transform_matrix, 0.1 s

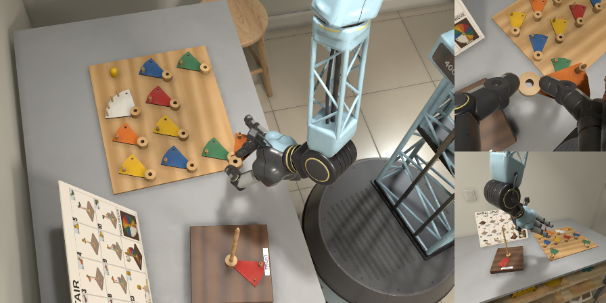R 617 -150 251, 35 -57 -75, -83 -56 4, 22, tips 0 -25 176, 30 102 174, 0 21 178, -30 95 176. Camera 987 345 1433, -27 -39 -88, -88 47 6
matrix: 0.438 -0.829 0.348 0.617 -0.606 -0.558 -0.567 -0.150 0.664 0.037 -0.747 0.251; gripper: 0.022; thumb: 0.000 -0.025 0.176; index: 0.030 0.102 0.174; middle: 0.000 0.021 0.178; ring: -0.030 0.095 0.176

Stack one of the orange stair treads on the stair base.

matrix: 0.302 -0.927 0.222 0.632 -0.684 -0.373 -0.627 -0.120 0.664 0.037 -0.747 0.271; gripper: 0.007; thumb: 0.000 -0.012 0.171; index: 0.030 0.109 0.169; middle: 0.000 0.001 0.170
